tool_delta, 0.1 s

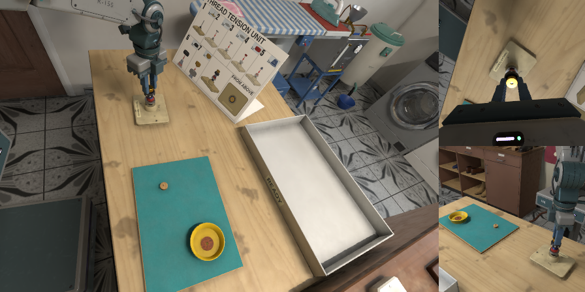R -116 485 531, 1 100 -1, 54 0 84, 24. Camera 598, 19 81 56, 97 -23 0

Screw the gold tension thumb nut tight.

R501501500499500562490
